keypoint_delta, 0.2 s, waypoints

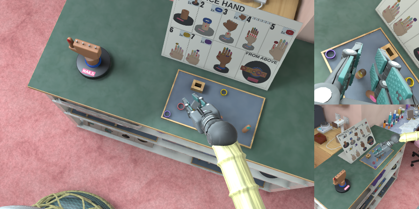R 122 1244 348, -29 73 62, 90 -2 44, 26. Camera 1343, 0 96 27, 100 0 0

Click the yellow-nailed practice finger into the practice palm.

R499527500501499500501500499
